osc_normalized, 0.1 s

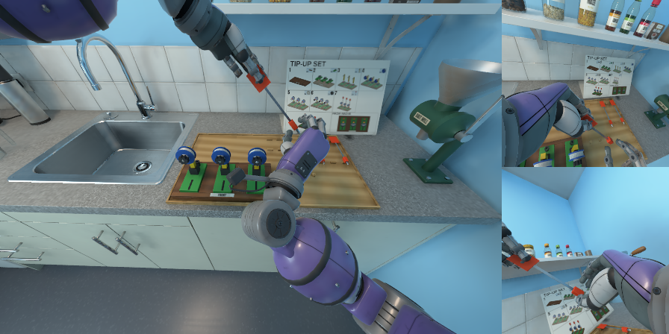R 500 -89 224, 99 -2 -17, 10 -74 67, 22, tips 15 29 124, 23 65 125, 6 65 125, -10 40 65. L 548 1 318, -14 -67 -73, -98 0 19, 0, tips 15 -41 123, 24 -51 125, 6 -51 125, -10 -42 56. Base. Head 2 44. Camera 162 3 425, 72 3 -69, 4 -100 0

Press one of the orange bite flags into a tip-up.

[-0.008, -0.054, -0.038, -0.034, 0.059, 0.029, 0.55, 0.000, 0.000, 0.000, 0.000, 0.000, 0.000, 0.000, 0.000, 0.000, 0.000, 0.000, 0.000, 0.013, 0.046, -0.021, 0.063, -0.019, -0.001, 0.99, 0.000, 0.000, 0.000, 0.000, 0.000, 0.000, 0.000, 0.000, 0.000, 0.000, 0.000, 0.000, 0.000, 0.000, 0.000, 0.000, 0.000]
